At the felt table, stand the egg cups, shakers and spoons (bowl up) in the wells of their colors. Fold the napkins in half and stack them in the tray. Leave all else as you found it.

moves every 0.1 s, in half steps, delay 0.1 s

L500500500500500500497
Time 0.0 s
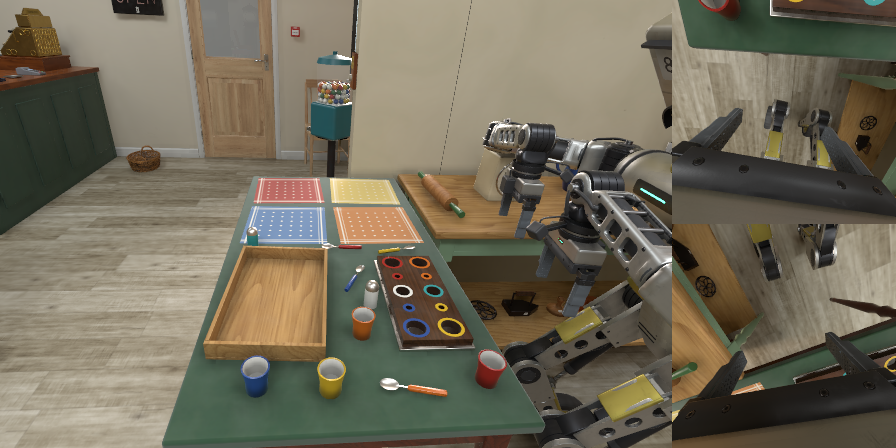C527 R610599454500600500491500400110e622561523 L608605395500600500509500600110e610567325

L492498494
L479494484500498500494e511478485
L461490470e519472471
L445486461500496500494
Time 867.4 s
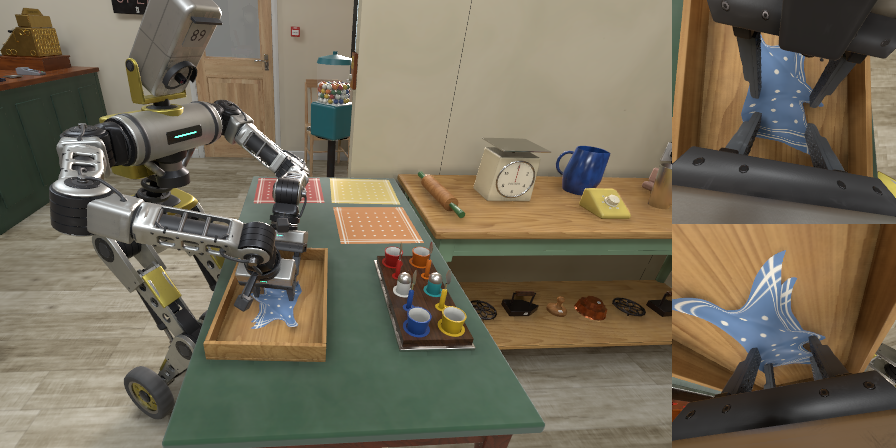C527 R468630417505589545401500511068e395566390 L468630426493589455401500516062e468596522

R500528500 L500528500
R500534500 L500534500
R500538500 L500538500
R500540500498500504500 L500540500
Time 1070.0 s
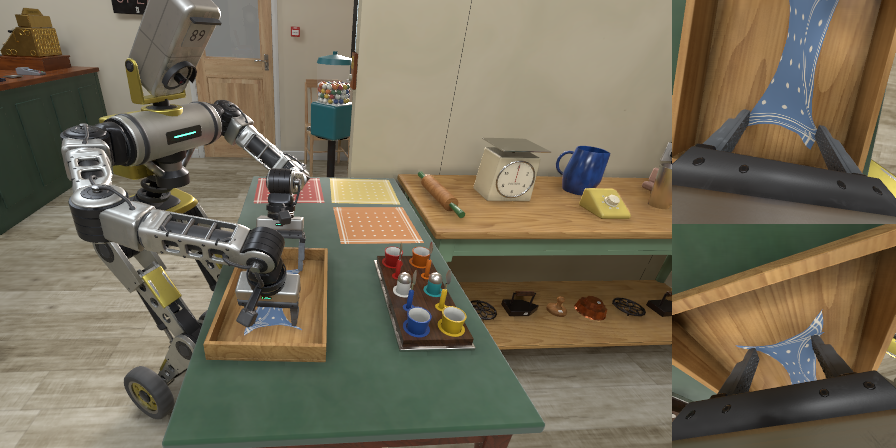C527 R471630397501596529400500503074e400571394 L468630443500595468400500499092e468601528

R492522488
R493520491
R494518493 L502534505
hold
R494516493
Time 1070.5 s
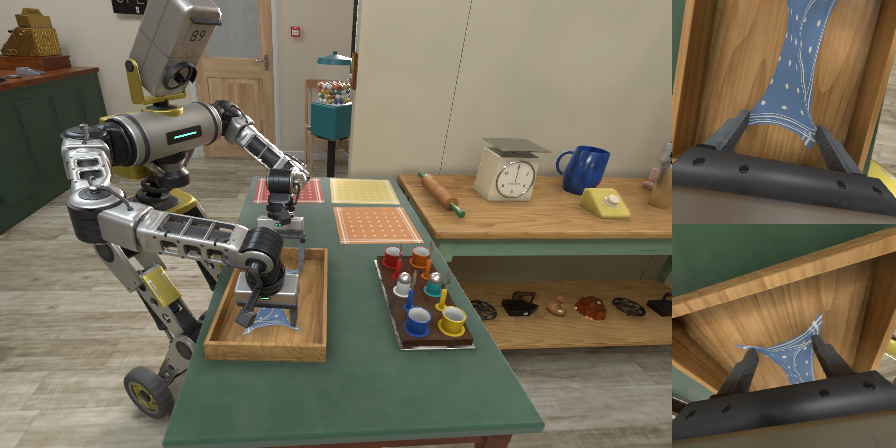C527 R470631397501596528400500503075e400571394 L468630443500595469400500499092e468601528

hold
R496516494
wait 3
R498516495500500504503
R496516494500494504503
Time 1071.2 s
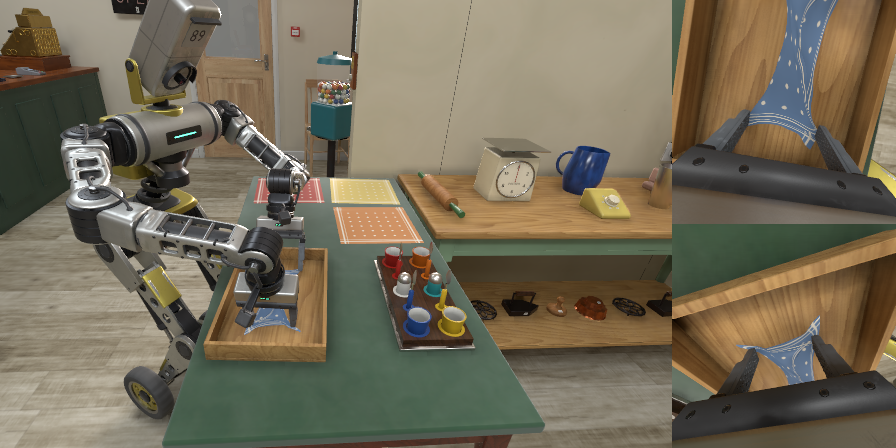C527 R470631396501596528400500503075e400571393 L468630443500595469400500499092e468601528

R496514494498490504500
R496516494498488506500
R494516493498488506500
R493514495498488504500
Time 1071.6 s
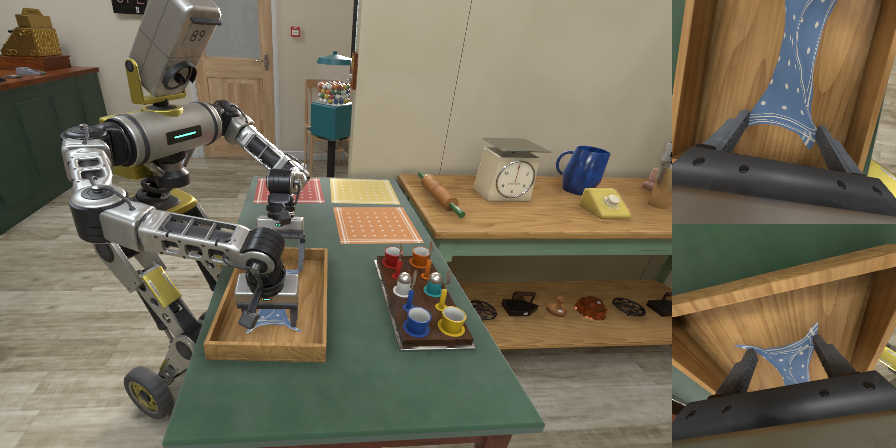C527 R470630395498596527400500495078e401571394 L468630443500595469400500499092e468601528

R493514495498488504503
R493514495499486506500
R495516496500488504500
R497516497498492504500
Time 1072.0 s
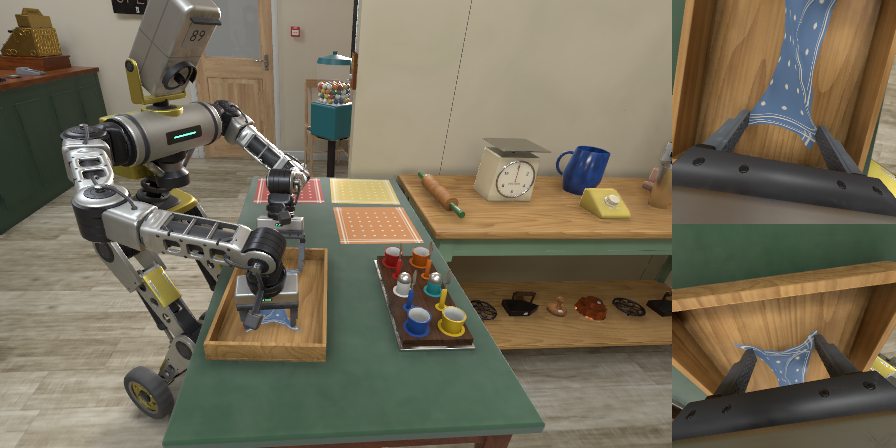C527 R469630395496596526401500486081e401571395 L468630443500595469400500499092e468601528

hold
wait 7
R498516499500500504497
R497514501502506505509
R498514504502512505508
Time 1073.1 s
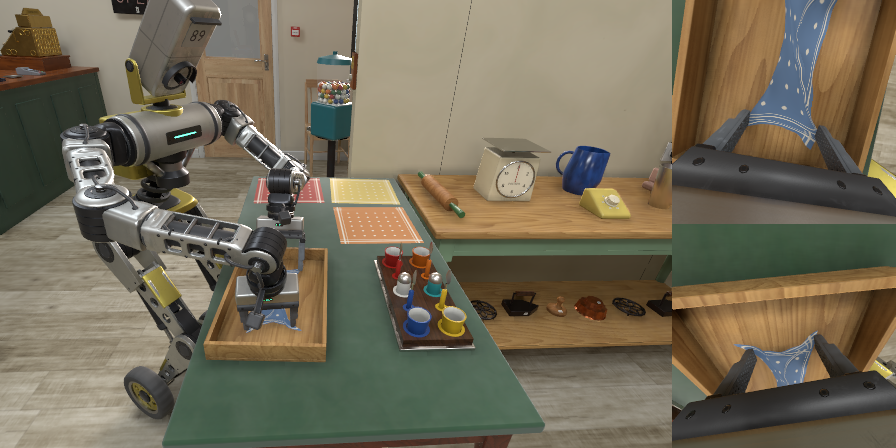C527 R469631394496597526401500484081e402571395 L468630443500595469400500499092e468601528

R500516504502516505500
R499514506504516506497
R499514506504516506500
R498516506502516505500
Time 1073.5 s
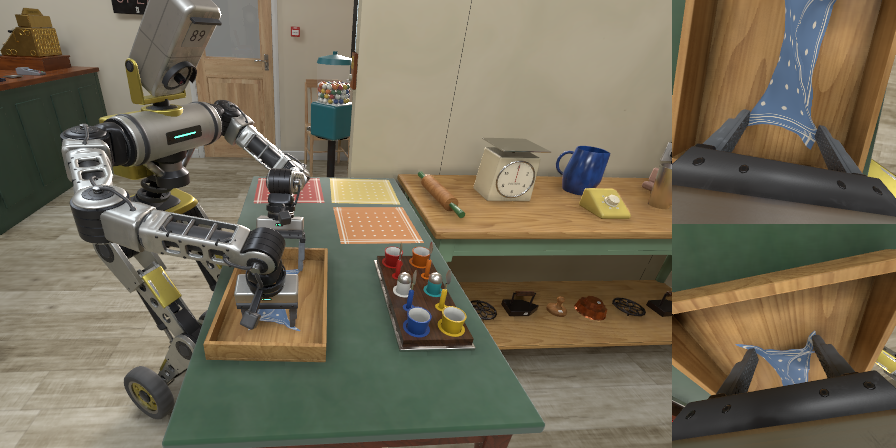C527 R470630396498596528400500495076e401571394 L468630443500595469400500499092e468601528

R498516504502512505500
hold
hold
R496516498500500504503
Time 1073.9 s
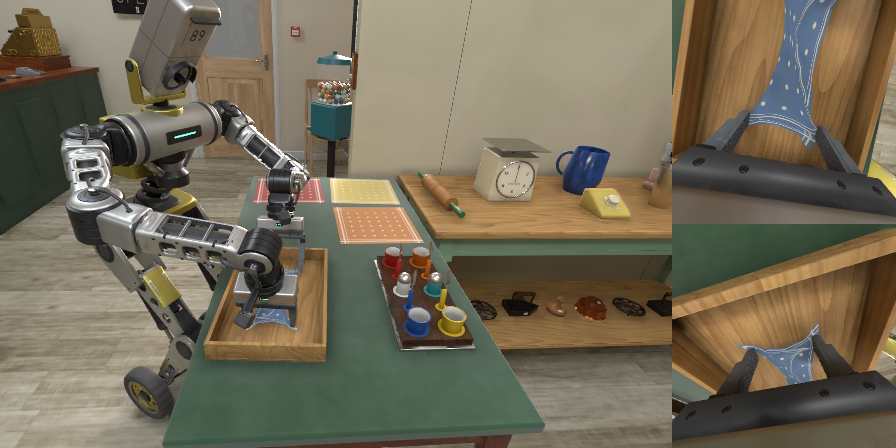C527 R470630397500596529400500503076e400572393 L468630443500595469400500499092e468601528

R503504499500500500500
R501504498501500503497
R498504499500500504500
R498500499500500504500
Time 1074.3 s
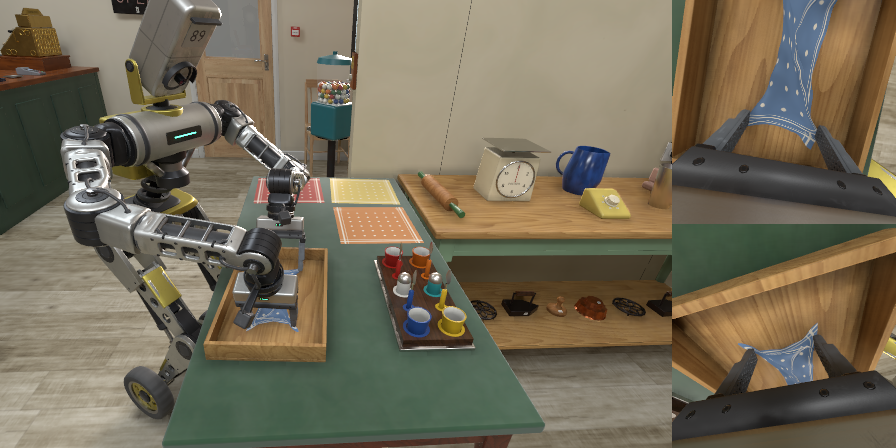C527 R470630396501596530400500503076e399572393 L468630443500595469400500499092e468601528

R498496499
R502492501
R503490499
R503494499500500500503 L502532505
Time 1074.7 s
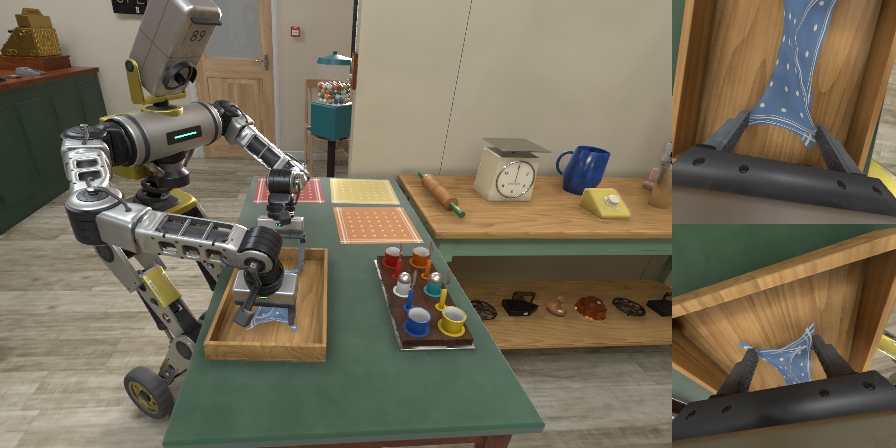C527 R469629397499596530400498503076e399571393 L468630443500595469400500499092e468601528

hold
hold
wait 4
R503502499
R502498505502498501500
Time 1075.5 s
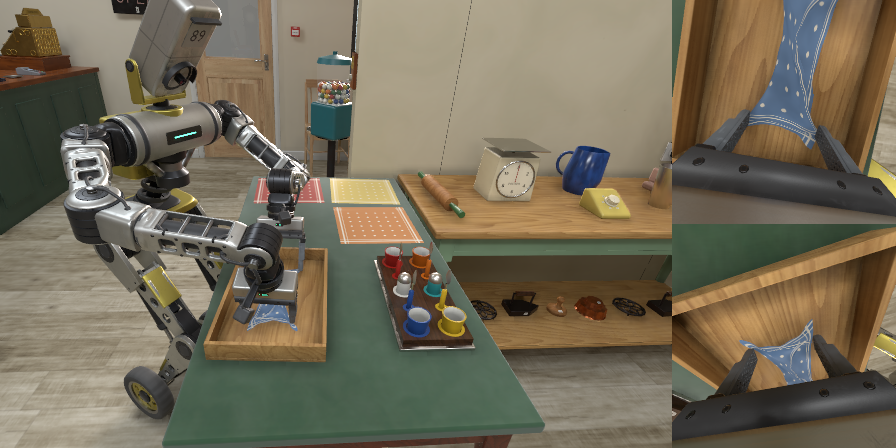C527 R469628397499596529400498503079e399571393 L468630443500595469400500499092e468601528

R503494512504498502500
R506490522504498500500
R507488529506498501489
R506490531507500499500
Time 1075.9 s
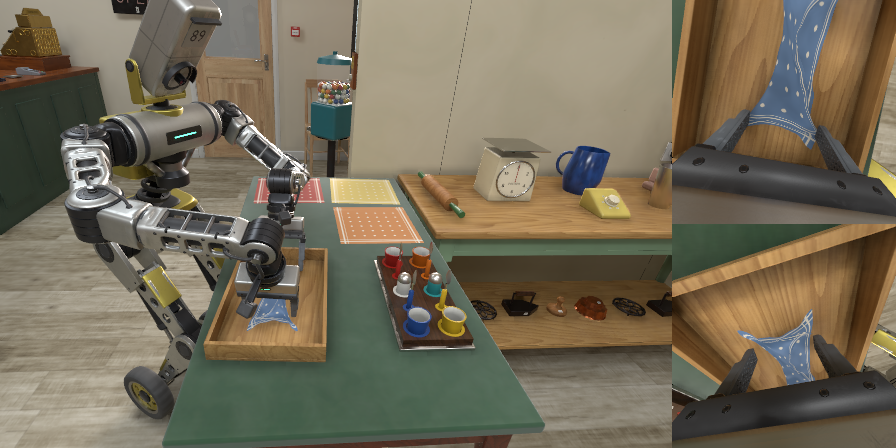C527 R470626400499595532400498502079e400570393 L468630443500595469400500499092e468601528

R507492534507498499469
R507496534507498499500
R508500536509498500478
R506504531
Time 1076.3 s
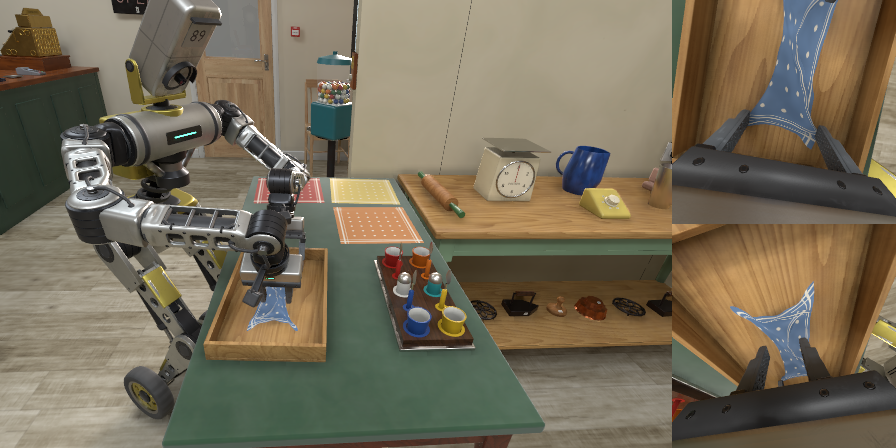C527 R471624408499593536400499500028e400571394 L468630443500595469400500499092e468601528

R504506526506498501489
R503506519
R503506512504500500500
R504504506
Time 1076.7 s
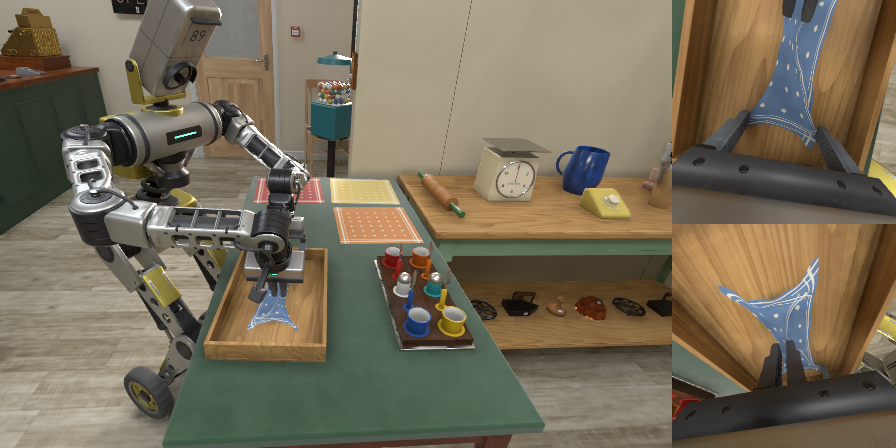C527 R472625413499592540400499499008e400572394 L468630443500595469400500499092e468601528

hold
hold
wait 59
R502506501
R502510501
